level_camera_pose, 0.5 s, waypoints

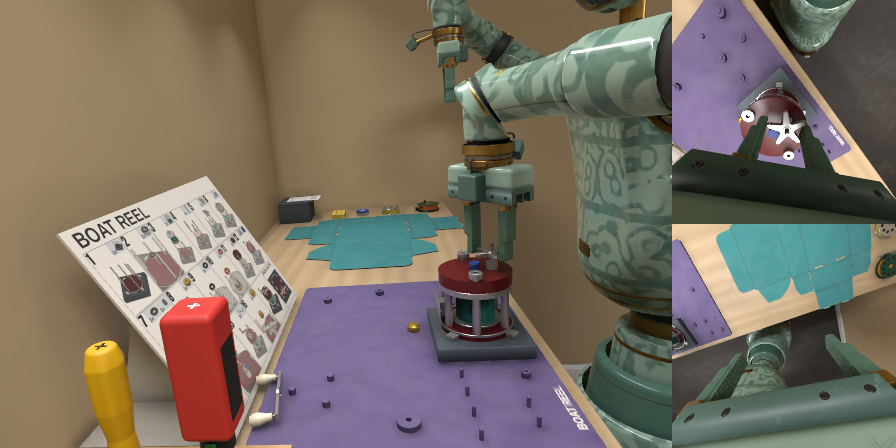R 276 -13 1112, 0 100 0, 19 0 98, 110. L 203 209 616, 0 100 0, 53 0 -85, 45. Base. Camera 358, -2 24 97, 100 10 0
R569497528500600500519500598110 L551552404500600500553500415045 B500500500

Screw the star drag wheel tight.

L552552404500600501444500417036
